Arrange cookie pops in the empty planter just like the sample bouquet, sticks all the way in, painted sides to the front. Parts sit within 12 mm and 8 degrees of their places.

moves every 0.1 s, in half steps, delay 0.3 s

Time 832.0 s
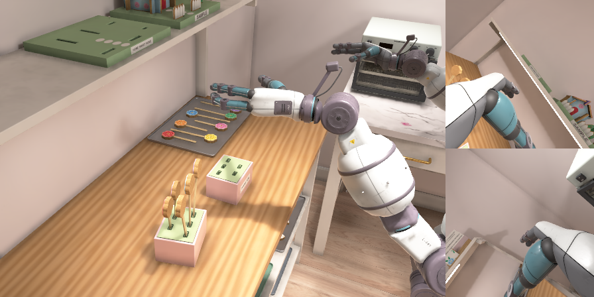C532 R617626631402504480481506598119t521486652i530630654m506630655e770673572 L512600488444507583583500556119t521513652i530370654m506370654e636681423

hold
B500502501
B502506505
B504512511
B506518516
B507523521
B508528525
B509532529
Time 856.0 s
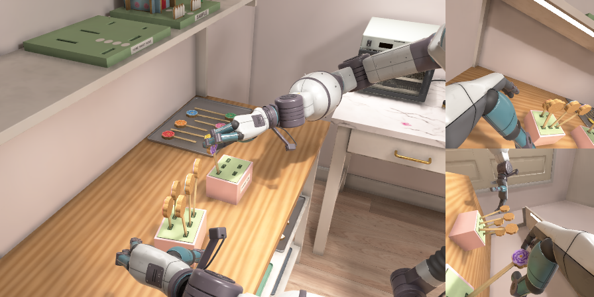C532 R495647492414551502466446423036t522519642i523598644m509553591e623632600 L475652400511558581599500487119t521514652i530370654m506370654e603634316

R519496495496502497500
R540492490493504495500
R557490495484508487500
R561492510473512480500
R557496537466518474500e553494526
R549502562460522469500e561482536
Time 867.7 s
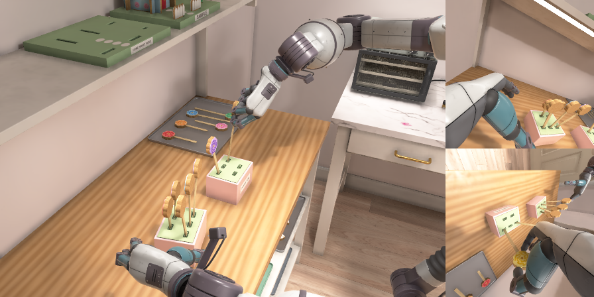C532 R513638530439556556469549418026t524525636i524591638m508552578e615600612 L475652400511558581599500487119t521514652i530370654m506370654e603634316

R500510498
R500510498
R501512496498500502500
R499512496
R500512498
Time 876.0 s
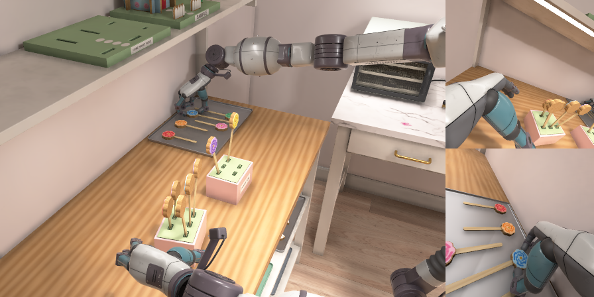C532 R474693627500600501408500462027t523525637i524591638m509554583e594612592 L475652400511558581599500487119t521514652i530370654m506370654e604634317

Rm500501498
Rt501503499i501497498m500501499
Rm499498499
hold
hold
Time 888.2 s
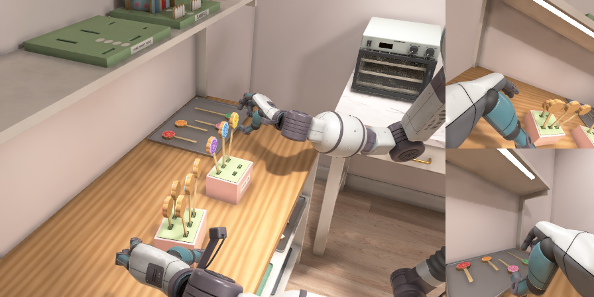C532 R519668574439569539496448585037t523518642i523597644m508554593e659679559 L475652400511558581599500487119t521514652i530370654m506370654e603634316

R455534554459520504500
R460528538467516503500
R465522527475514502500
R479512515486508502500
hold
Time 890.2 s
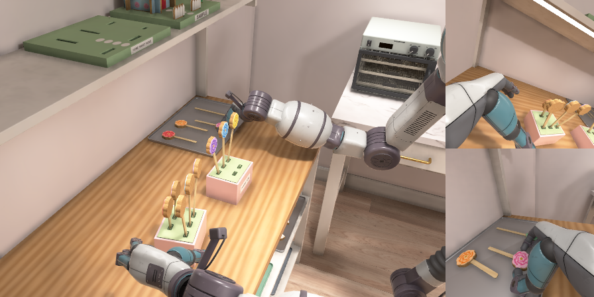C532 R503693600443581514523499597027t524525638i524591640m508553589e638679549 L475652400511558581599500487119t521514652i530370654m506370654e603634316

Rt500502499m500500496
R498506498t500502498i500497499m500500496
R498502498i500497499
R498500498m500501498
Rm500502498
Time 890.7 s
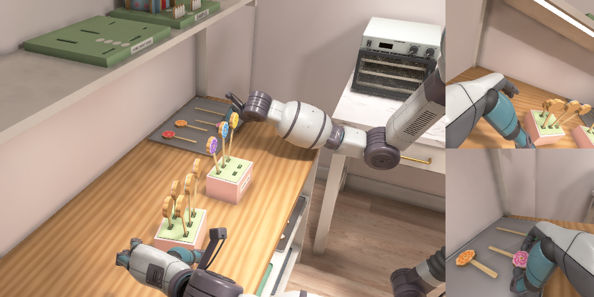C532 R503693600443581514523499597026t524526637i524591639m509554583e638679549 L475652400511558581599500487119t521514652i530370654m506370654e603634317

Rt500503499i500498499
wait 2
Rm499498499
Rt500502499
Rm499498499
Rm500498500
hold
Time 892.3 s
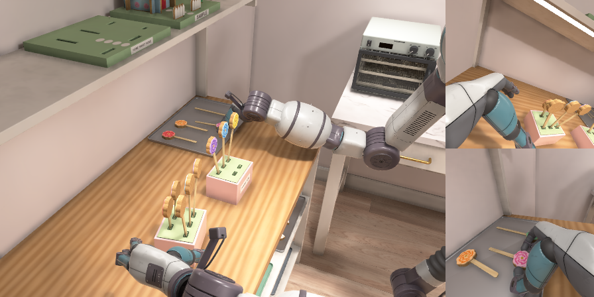C532 R503693600443581514523500597025t524526635i524591638m508552578e638679548 L475652400511558581599500487119t521514652i530370654m506370654e603634316

R515440484522474487500e527488547
R520434477527468484500e536484554
R530432466533462481500e548480566
R535432457535456481500e557474576
R541432448538454480500e561468578
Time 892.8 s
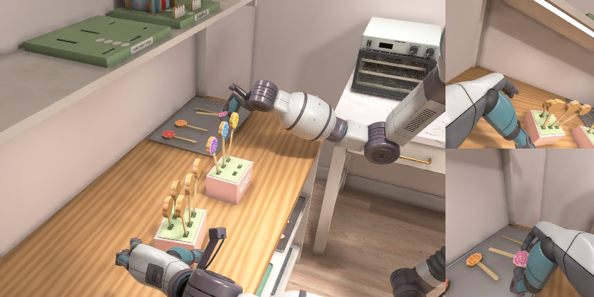C532 R506678597446583516510487599025t524526635i524591638m508552578e640677554 L475652400511557581599500487119t521514652i530370654m506370654e603634316

R544434442540454478500e558460580
R542442436540452478500e554454579
R543448430540452478500e550450579
R542454426538452478500e541446575
R539456419538452478500e531442574
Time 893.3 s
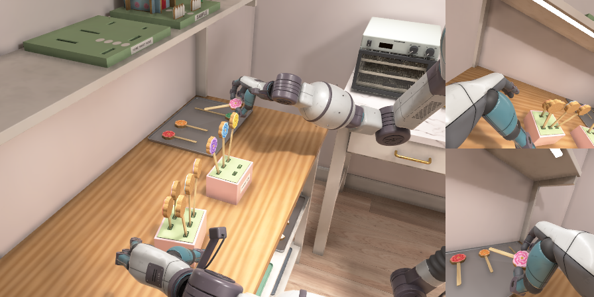C532 R516661586454585526469457585025t524526635i524591638m508552578e653670573 L475652400511557581599500487119t521514652i530370654m506370654e603634317

R535462416540452478500e520442568
R532466412540452480500e508442562
R528472409538452480500e498444554
R525474407538452478500e485448546
R519480406540452478500e472454536
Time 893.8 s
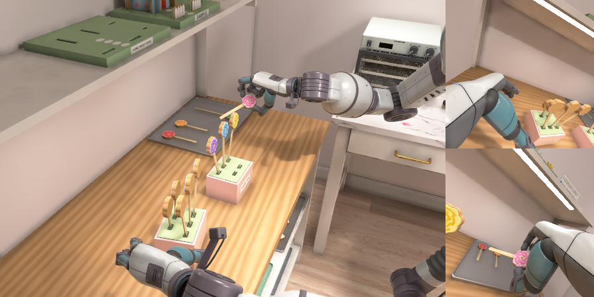C532 R526650566457582538432443546025t524526635i524591638m508552578e662657591 L475652400511557581599500487119t521514652i530370654m506370654e603634317

R513482403540452478500e461462526
R509486402538452478500e451470517
R503488401538452480500e442476509
R497494402538452480500
R493494402540452480500
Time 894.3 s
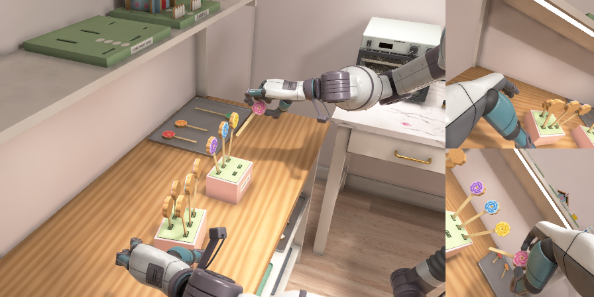C532 R531644543454575547413451493025t524526635i524591638m508552578e657645601 L475652400511558581599500487119t521514652i530370654m506370654e603634316

R487494401540452478500
R481498402540452478500
R472500405538452478500
R466504408538452480500e397480470
R456504416538454480500e398474468
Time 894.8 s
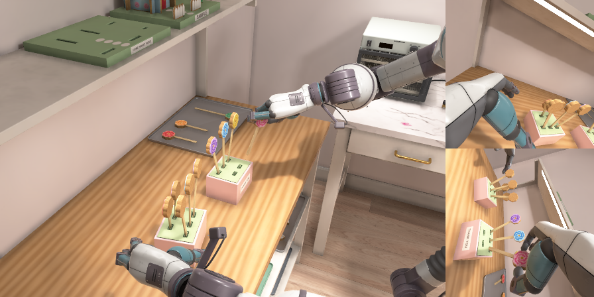C532 R530642519446566552420478445025t524526635i524591638m508552578e639642600 L475652400511558581599500487119t521514652i530370654m506370654e603634316

R451508426535456481500e404470467
R446508445531462483500
R445512465527466484500
R450508486520474489500
R460506500513482492500
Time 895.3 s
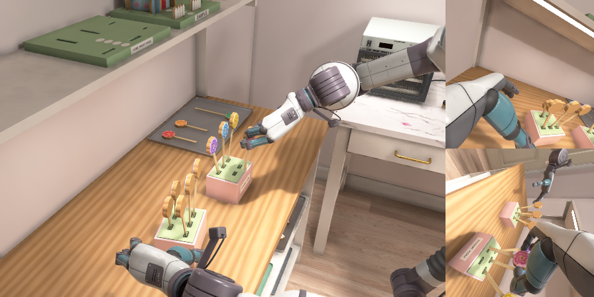C532 R520643498436558550447514416025t524526635i524591638m508552578e614637592 L475652400511558581599500487119t521514652i530370654m506370654e603634316

R477504503
hold
hold
R500500500
hold
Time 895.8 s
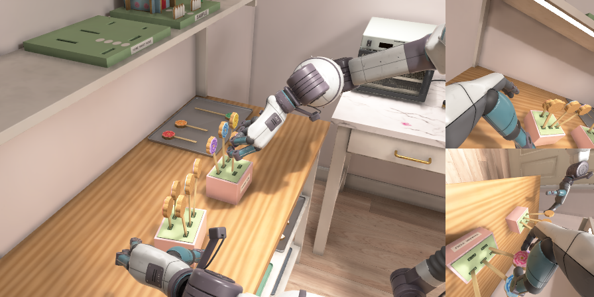C532 R510645495432556547463530412025t524526635i524591638m508552578e604631589 L475652400511558581599500487119t521514652i530370654m506370654e603634316

R500502502501500494500
R501504504504502490500
R499506504
R500508502
hold
R502502500
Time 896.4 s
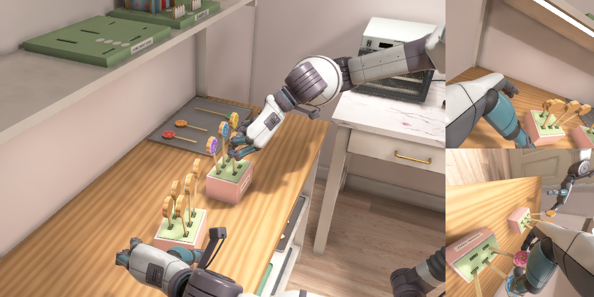C532 R511646496435558549464532413025t524526635i524591638m508552578e603631589 L475652400511558581599500487119t521514652i530370654m506370654e603634316

hold
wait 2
R500502500
R500504500
R500508502
R500510502
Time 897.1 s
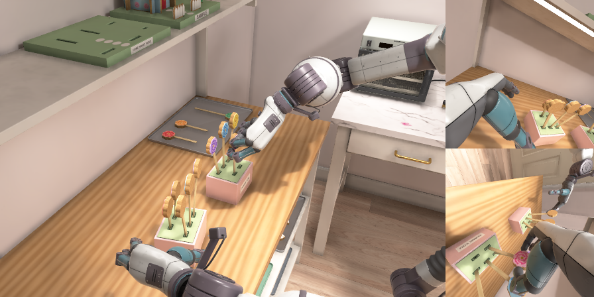C532 R511647496435558549463532413025t524526635i524591638m508552578e603631589 L475652400511558581599500487119t521514652i530370654m506370654e603634316

R502510502
R502510500
R502510500
R500510502
R500510502
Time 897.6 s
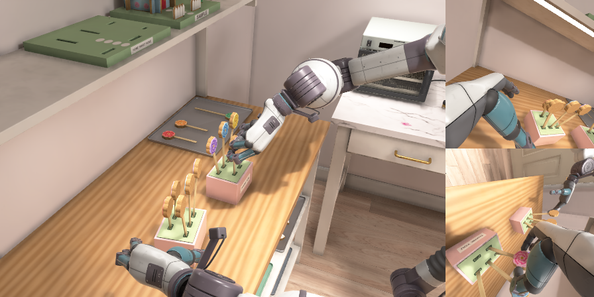C532 R511649496435558549463532413025t524526635i524591638m508552578e604632589 L475652400511558581599500487119t521514652i530370654m506370654e603634316

R500512502
R500512500500500498500
R500510502
R500510502
R500512502
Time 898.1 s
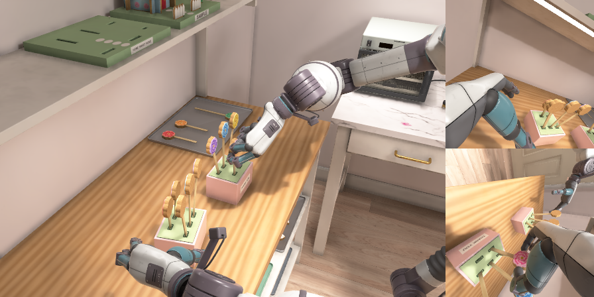C532 R511651496435558549463532413025t524526635i524591638m508552578e605633589 L475652400511558581599500487119t521514652i530370654m506370654e603634316

R500512500502500498500
R500510500
R500510500
R500512502
R500512502
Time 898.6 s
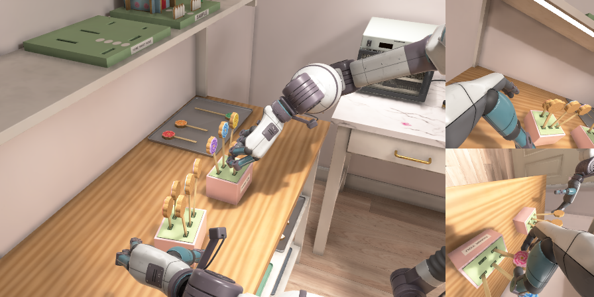C532 R511654497436559549464533413025t524526635i524591638m508552578e606633589 L475652400511558581599500487119t521514652i530370654m506370654e603634316

R500512502500502498500
R500510502
R500510500500500500500
hold
hold
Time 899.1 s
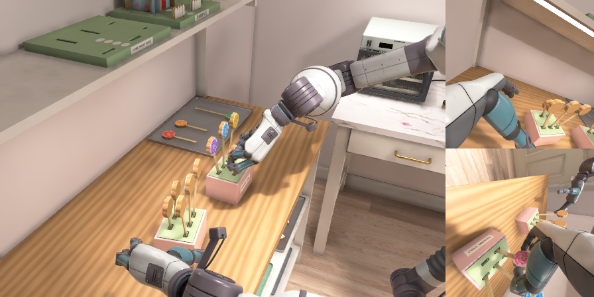C532 R511657497436559550464534413025t524526635i524591638m508552578e606634589 L475652400511558581599500487119t521514652i530370654m506370654e603634316

hold
Rt500501500i500499500
Rt499500500i500499500
Rt500499500i500500501
Rt500499500i499501502
Rt500499500i499501503
Rt500498500i499502504
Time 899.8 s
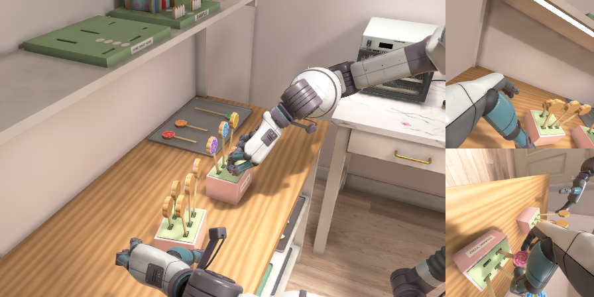C532 R511658497436559550464534413025t523526635i524591638m508552578e607635589 L475652400511558581599500487119t521514652i530370654m506370654e603634316

Rt499495505i498504508m500500501
Rt499494507i499505505m501500507
Rt497496506i500503501m501500508
Ri500501497m501500508
Rm500502507
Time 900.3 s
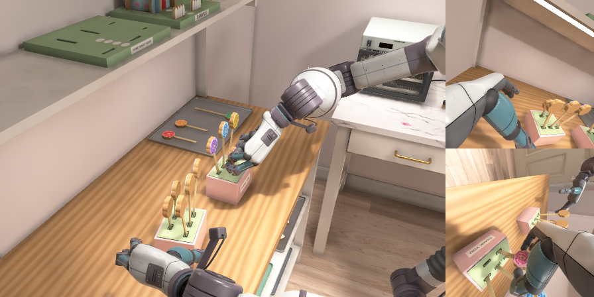C532 R511658497436559550464534413030t523523637i523594644m508552578e607635589 L475652400511558581599500487119t521514652i530370654m506370654e603634316

Rt502499500m500502506
hold
Rm500501502
hold
hold
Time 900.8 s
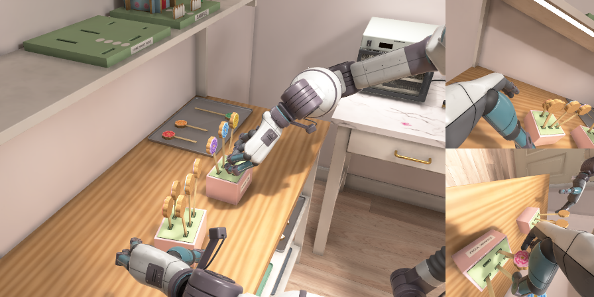C532 R511658497436559550464534413036t521519643i523597644m509553591e607635589 L475652400511558581599500487119t521514652i530370654m506370654e603634316

R522498501
R544498505
R557500521494500501500
R556504543486502500500
R550510571476502500500e604464583
R538516591465504503500e629442597
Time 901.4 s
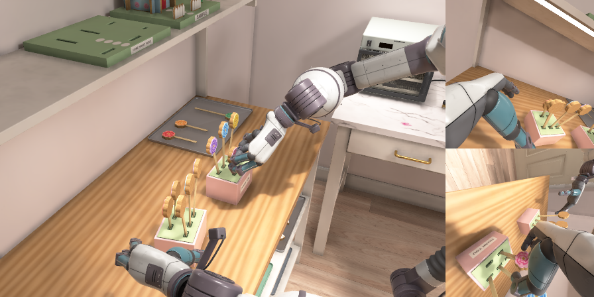C532 R515658497436559550464534413037t523518643i523597644m509554593e609635590 L475653400511557581599500487119t521514652i530370654m506370654e603634316

R527524610457504501500
R516530620452502498500
R498530627450502496500
R487528623450504494500
R476524602460504494500
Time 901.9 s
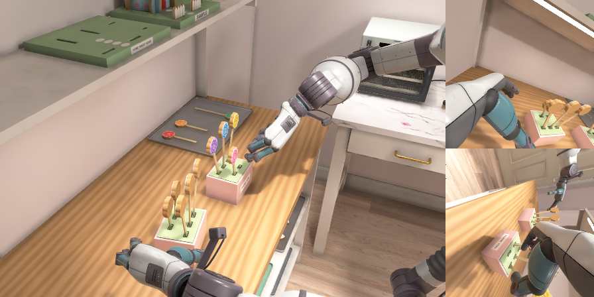C532 R526662515437569536461513409038t523518643i522597644m509554593e636625610 L475652400511558581599500487119t521514652i530370654m506370654e603634316

R472518575471504493500
R473516558477502492500
R475514555479504491500
R469512558478506488500
R461514557478508486500e485508496
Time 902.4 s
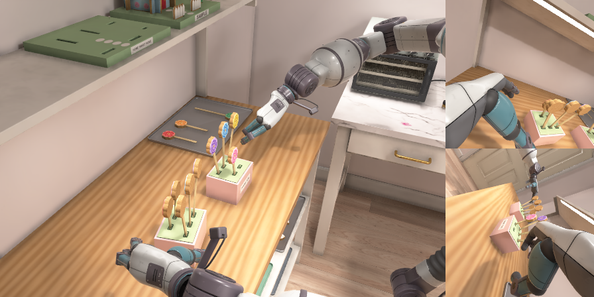C532 R524669540442581511458481411038t523518643i522597644m509554593e654604623 L475652400511558581599500487119t521514652i530370654m506370654e604634316

R453514557478508484500e486538488
R447516556479510480500e479558480
R425514565476514474500e453558474
R404512572477520468500
R390510568482526463500
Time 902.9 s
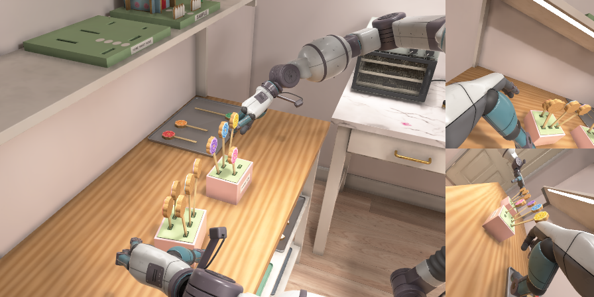C532 R515672554451587497451470419038t523518643i522597644m509554593e652603623 L475652400511558581599500487119t521514652i530370654m506370654e603634316

R385510559486530461500
R383506550492532462500
R386504545495532465500e373494448
R395502538499532469500
R406504534500530474500
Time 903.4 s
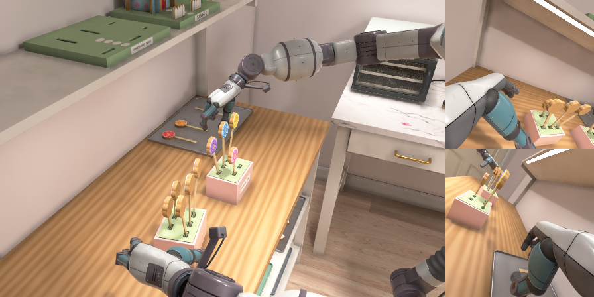C532 R493676570476596486429473435038t523518643i522597644m509554593e632615614 L475652400511558581599500487119t521514652i530370654m506370654e603634316

R419510526501526478500
R434516520503524482500
R453524515504520485500
R470526509504514488500
R487518504
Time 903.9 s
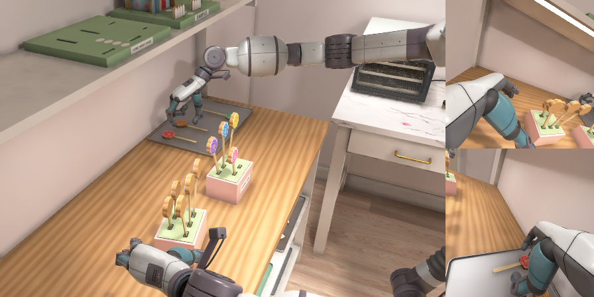C532 R468678579499599485410492456038t523518643i522597644m509554593e603613599 L475652400511558581599500487119t521514652i530370654m506370654e603634316

R496506501504504501500
hold
hold
R481520505t501503496i501498496
R462540508t500503498i500499500
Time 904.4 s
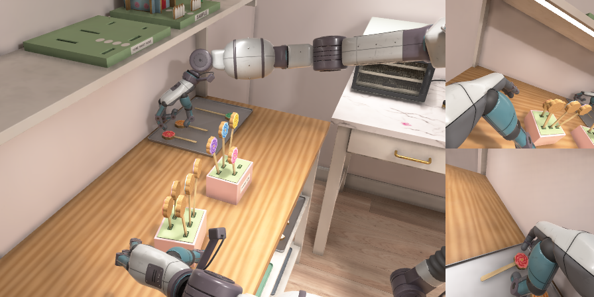C532 R462683581505599486406500466038t523518643i522597644m509554593e593613591 L475653400511558581599500487119t521514652i530370654m506370654e603634316

R463546504t500504499i500497499m500500498
R475536502502500500500t501502496i501498496m500500501
R491526503t500501500i500499499m500500501
R500518502t500503500i500498500m500500498
R502514502t500499500i500501500m499500500
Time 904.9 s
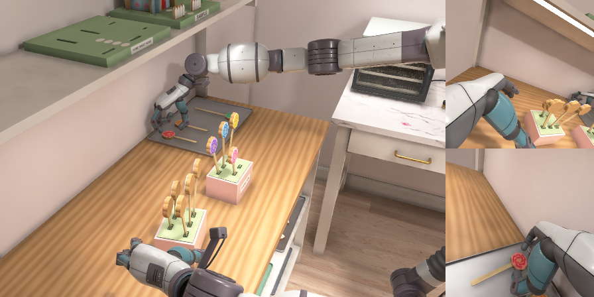C532 R457688582505599486406500466034t523521640i523596643m509554592e586614584 L475653400511558581599500487119t521514652i530370654m506370654e603634316

R498512500t500501499i500498498m500500499
R498508500t500503499i500497498m500500497
Rt500505499i501495498
Rm500500496
Rt500502499i500498499m500500496
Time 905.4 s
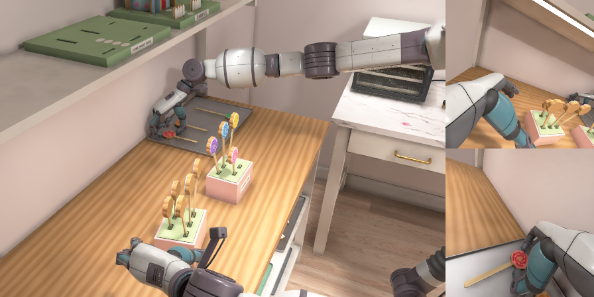C532 R456693583505599487406500466031t523523638i524593640m508554592e584615580 L475652400511558581599500487119t521514652i530370654m506370654e603634316

Ri500498499m500500496
Rt500503499i500497499m500500496
Rt501503499i501497498m500500496
R500502500m500500496
Rm500500497
